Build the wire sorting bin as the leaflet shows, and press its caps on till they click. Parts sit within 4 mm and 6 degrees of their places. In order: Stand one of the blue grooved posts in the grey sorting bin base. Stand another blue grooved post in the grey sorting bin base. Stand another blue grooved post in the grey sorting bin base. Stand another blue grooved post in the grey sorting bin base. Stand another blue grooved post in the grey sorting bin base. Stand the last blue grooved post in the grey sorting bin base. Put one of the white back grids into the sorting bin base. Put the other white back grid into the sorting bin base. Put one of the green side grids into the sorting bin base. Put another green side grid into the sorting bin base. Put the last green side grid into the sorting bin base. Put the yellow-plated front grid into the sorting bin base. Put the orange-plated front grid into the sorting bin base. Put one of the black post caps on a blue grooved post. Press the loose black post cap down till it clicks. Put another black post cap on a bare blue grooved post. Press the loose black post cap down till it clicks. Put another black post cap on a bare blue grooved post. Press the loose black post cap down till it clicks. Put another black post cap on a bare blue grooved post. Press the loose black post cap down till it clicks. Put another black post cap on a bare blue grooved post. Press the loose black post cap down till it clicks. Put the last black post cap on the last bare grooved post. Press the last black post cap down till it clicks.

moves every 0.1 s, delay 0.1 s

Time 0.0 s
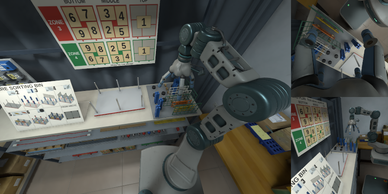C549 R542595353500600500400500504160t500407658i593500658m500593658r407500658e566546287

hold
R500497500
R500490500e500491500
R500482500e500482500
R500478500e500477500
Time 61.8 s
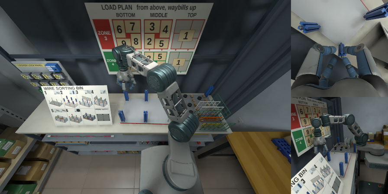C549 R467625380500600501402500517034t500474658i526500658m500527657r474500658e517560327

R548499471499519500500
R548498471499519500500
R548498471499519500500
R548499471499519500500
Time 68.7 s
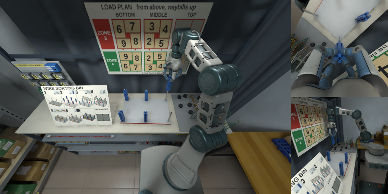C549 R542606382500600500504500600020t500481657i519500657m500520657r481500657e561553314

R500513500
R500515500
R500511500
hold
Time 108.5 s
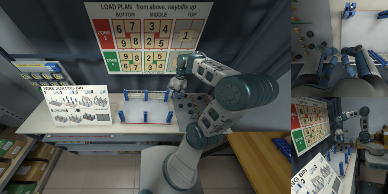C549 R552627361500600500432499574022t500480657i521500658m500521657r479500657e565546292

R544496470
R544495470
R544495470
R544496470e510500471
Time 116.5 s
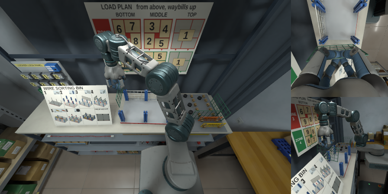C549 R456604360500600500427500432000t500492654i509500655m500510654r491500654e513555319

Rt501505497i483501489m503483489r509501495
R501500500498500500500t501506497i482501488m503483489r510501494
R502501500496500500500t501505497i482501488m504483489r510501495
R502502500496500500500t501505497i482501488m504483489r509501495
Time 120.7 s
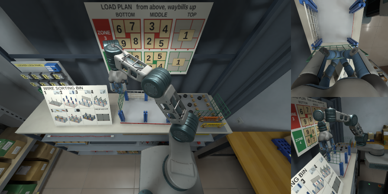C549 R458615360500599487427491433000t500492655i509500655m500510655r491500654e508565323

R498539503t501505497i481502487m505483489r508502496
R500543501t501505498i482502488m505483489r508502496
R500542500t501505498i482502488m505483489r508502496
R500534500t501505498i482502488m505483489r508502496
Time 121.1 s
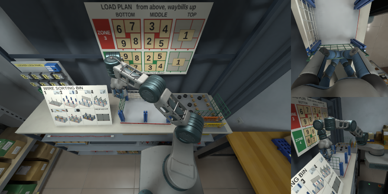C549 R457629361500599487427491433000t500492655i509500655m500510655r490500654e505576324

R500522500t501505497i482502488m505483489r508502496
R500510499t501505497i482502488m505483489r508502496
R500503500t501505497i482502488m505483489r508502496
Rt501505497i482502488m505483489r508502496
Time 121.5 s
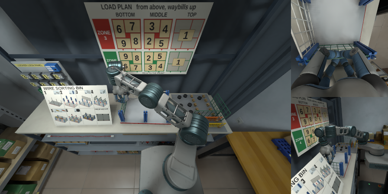C549 R457640361500599487427491433000t500492655i508500655m500510654r490500655e504585324

Rt501505497i482502488m505483489r508502495
Rt501504498i482502488m505483489r508502496
Rt501504498i482502488m505483489r508502496
Rt501504498i482502488m505483489r508502496
Rt501505497i482502488m505483489r508502496
Rt501504498i486501492m503487492r506502497
Rt500501499i495501497m501495497r502501499
Rt500499500i501500500m500501500r499500500
Rt500497500i503500500m500503500r497500500
Rt500495500i505500500m500505500r495500500
Rt500491501i508500501m500508501r491500501
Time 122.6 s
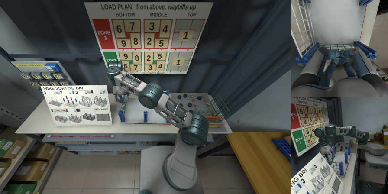C549 R457640361500599487427491433004t500490655i511500655m500513655r489500655e505585324

Rt500492502i508500502m500509502r493500502
Rt500494502m500505502r495500502
hold
Rm500500501r498500501
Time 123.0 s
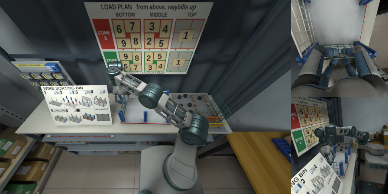C549 R457640361500599487427491433021t500481657i519500657m500521657r481500657e505585324

hold
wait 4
R500499500
R500489500
R501477499500501500500
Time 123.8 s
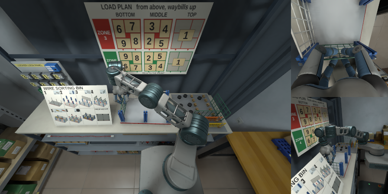C549 R457639361500599487427491433021t500480657i520500657m500521657r480500657e505585324

R509466498501503500500
R519463497502506500500
R535473495504510501500
R549488493505514501500e556497475
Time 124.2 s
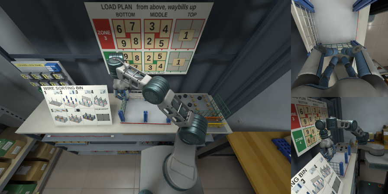C549 R462626360498599490423492437021t500480657i520500657m500521657r480500657e509574322

R556496491505516500500e567542474
R559497490506517500500e561532466
R563499490507518500500e553508456
R562497488506518501500e545486450
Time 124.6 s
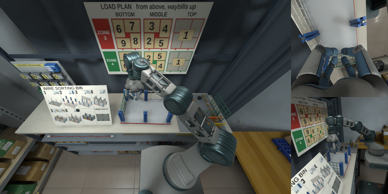C549 R484624357497600499411497455021t500480657i520500657m500521657r480500657e532579311

R556498490505516501500e540472453
R553498493504516500500e536462458
R555498492503516500500e533463463
R556498491503516500500e531469466
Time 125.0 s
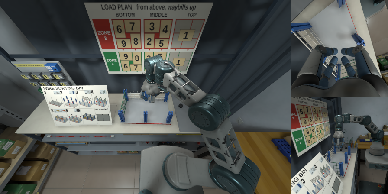C549 R508623353496600507402498478021t500480657i520500657m500521657r480500657e549568291

R556498491503516500500e530472469
R556498492502517500500e529476473
R556498492501517500500e527480478
R555499492500516500500e526483481
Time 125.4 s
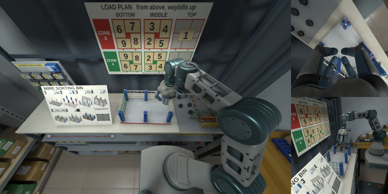C549 R534623349498599512400497505021t500480657i520500657m500521657r480500657e565554275

R555498492499516500500e524486483
R555498492498516500500e521489486
R555498492498516500500e517493487
R555499492497516500500
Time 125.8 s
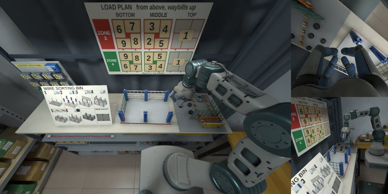C549 R558622345500599511404496528021t500480657i520500657m500521657r480500657e574549268

R555499492497517500500
R555498493496517500500
R555498492496516500500
R555499493496516501500
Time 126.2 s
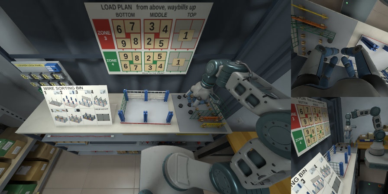C549 R581621341501600506414498551021t500480657i520500657m500521657r480500657e579549265

R554498493496516501500
R552498493497515500500
R542499494497512500500
R530499495498509500500
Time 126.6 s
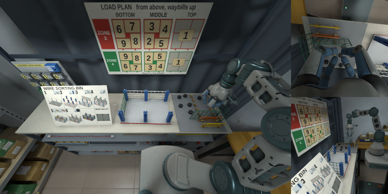C549 R602620338500600501427499568021t500480657i520500657m500521657r480500657e584550267

R517500498499505500500
hold
hold
hold
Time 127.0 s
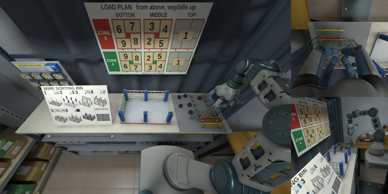C549 R607620337499600500430499571021t500480657i520500657m500521657r480500657e586550268

hold
hold
hold
R500511501500501500500
R500523501500502499500e500505502
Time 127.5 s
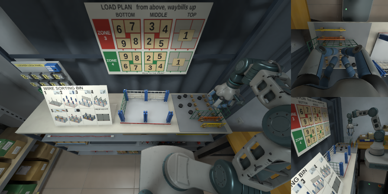C549 R607621337500600500430500571021t500480657i520500657m500521657r480500657e585551268

R500533501500502498500e498506504
R499537500500501497500e498505506
R499532500500500497500e498504506
R499524500500500497500t500504500i496500500m500495500r505500500
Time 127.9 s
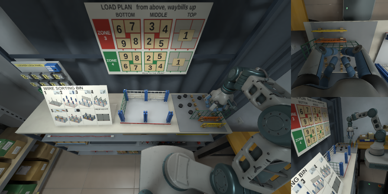C549 R607633337502600500432502573021t500480657i520500657m500521657r480500657e585552270

R500512500501499498500
R500504500t500504500m500495500
R500500500500499500500t500504500i496500500m500495500r505500500
Rt500504500i496500500m500495500r505500500
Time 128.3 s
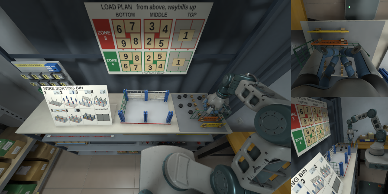C549 R607639337505600500431503572013t500484657i516500657m500516657r484500657e584553271

Rt500500501i496500500m500495500r502500500
Rt500502499i496500498m500495498r505500498
R500498500t500508495i489500493m500488492r512500492
R500488500500500502500t500513492i481500488m500481487r519500488
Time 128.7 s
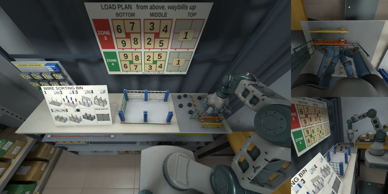C549 R607639337505600500430503572008t500486657i514500657m500513658r487500657e584553271

R499474501500499504500t500513492i481500488m500480487r520500487
R492462504500497504500t500511494m500481489r518500489
R482458508500493502500m500482489
R468466513500487501500i483500490
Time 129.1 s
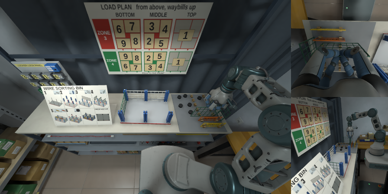C549 R604628338500600500428500570005t500488656i512500656m500512656r488500656e585552270

R457477517500482500500
R452483519499480500500
R451485520499480500500
R451485520500480500500
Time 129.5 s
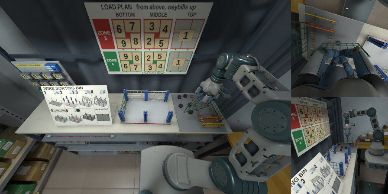C549 R584617347500600500411500546005t500488656i512500656m500512656r488500656e580550275

R451485519500480500500e488503519
R451484516500480501500e488505520
R452485514500480501500
R453486513500480500500
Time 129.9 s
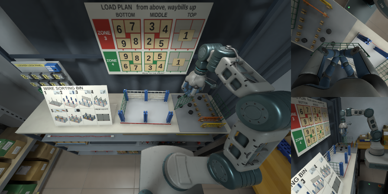C549 R566611353500600500402500521005t500488656i512500656m500512656r488500656e577551281

R452487512500481500500
R451488509500481500500
R452488506500480500500
R452488505500480501500
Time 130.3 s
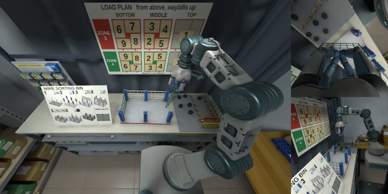C549 R545606358500600500400500492005t500488656i512500656m500512656r488500656e571552291

R451488503500480501500
R451488501500480500500
R452489500500480500500
R452489500500480500500
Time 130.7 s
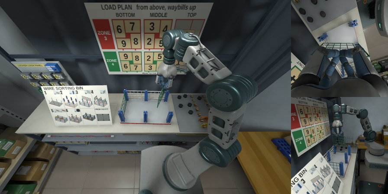C549 R522600360500600500408500460005t500488656i512500656m500512656r488500656e560553301

R451490499500481500500
R453496499500481500500
R458503499500483501500
R472512499500488501500
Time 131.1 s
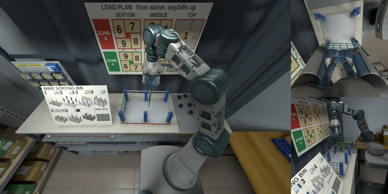C549 R505598359501600500421500439005t500488656i512500656m500512656r488500656e551554307

R486518500501494500500
R496514500
R500505500
hold
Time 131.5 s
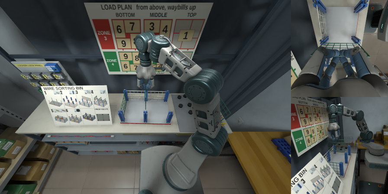C549 R499604360501600500426501432005t500488656i512500656m500512656r488500656e547556309

hold
hold
hold
hold
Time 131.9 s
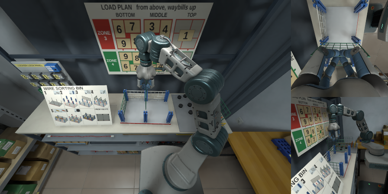C549 R499604360500600500426500433005t500488656i512500656m500512656r488500656e547556309

hold
hold
R499503500
R498507500
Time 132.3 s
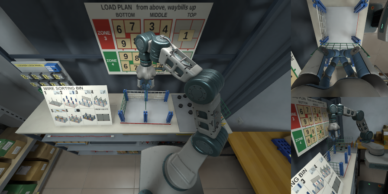C549 R499604360500600500426500433005t500488656i512500656m500512656r488500656e547556309

R498509500
R499508500500499500500
R501506501e500505500
R501504503
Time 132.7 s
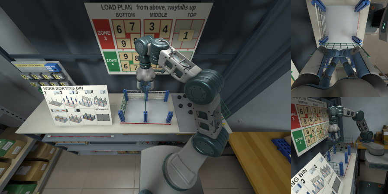C549 R498607360500600500427501432005t500488656i512500656m500512656r488500656e547556309

R500504502
R500504501
R500504500
R500503500
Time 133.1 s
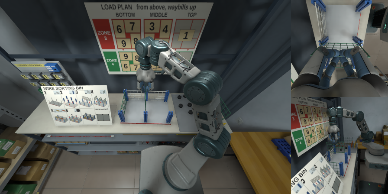C549 R499609360500600500427501432005t500488656i512500656m500512656r488500656e547557309

R500502500
hold
hold
Ri482499490r518499490
hold
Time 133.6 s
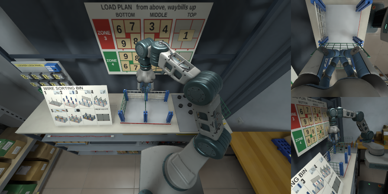C549 R499610360500600500427500432005t500488656i512500656m500512656r488500656e547558309

hold
R501509497i482499489r518499489
R501521495i482499489r518499489
R502532495i482499489r518499489e502496491
R501539497i482499489r518499489e501493492
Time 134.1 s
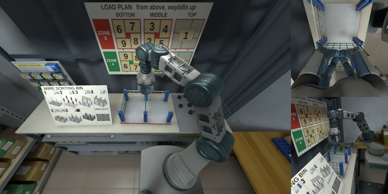C549 R499616359500600500426500432005t500488656i512500656m500512656r488500656e548559308

R500543499500500500500i482499489r518499489
R501543499i482499489r518499489
R501534499i482499489r518499489
R500522500i482499489r518499489
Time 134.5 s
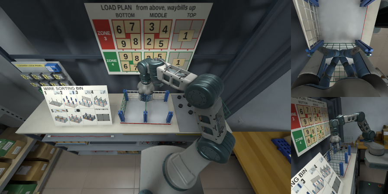C549 R499634359500600500426500432005t500488656i512500656m500512656r488500656e548559306

R500510500i482499489r518499489
Ri482499489r518499489
R500500500i482499490m500481489r517499490
Ri482499490r517499490
Ri482499489r517499489
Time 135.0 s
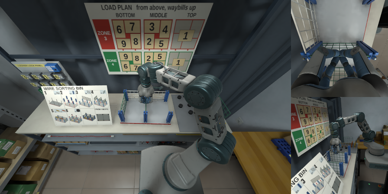C549 R499638359500600500427500432005t500488656i512500656m500512656r488500656e547560307

Ri482499489r517499490
Ri482499489r517499490
Ri482499489r517499490
Rt500508496i486499492m500486492r513499493
Rt500503499i495500498m500495498r505500498
Rt500499500i501500500m500501500r499500500
Rt500497500i503500500m500503500r497500500
Rt500495499i505500499m500505499r495500499
hold
Rt500497500i503500500
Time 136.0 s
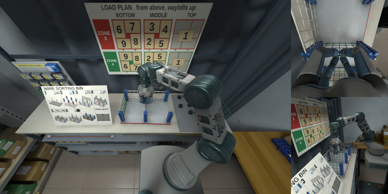C549 R499638359500600500427500432014t500483656i517500656m500516657r484500656e547560307

Ri502500501m500503501r497500501
R500498500t500497502i502500501m500502501
R502488500500501500500i502500501m500502501r498500501
R505479500500503500500
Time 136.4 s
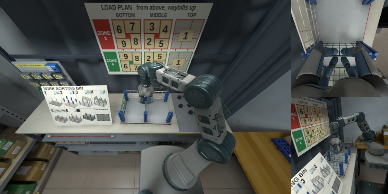C549 R499636359500600500426500433021t500480657i520500657m500519657r481500657e548559306

R515480500500509500500
R525487500500516500500
R531493499500519500500
R532496499500520500500
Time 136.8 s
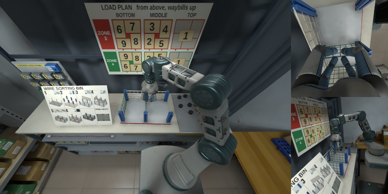C549 R507630359500600500416500445022t500479658i520500657m500520657r480500657e552557304

R531497499500520500500
R532498500500520500500
R532498500499519499500
R531498500499519499500e513500490
